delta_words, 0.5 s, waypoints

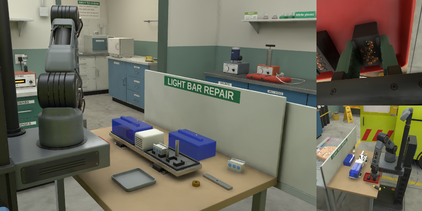R -353 473 1253, 0 100 -9, -81 -5 -58, 32. Base. Camera 513, 0 23 97, 100 -2 0

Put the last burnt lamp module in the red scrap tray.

R down 1 tipaway 0 open 14 B500500500
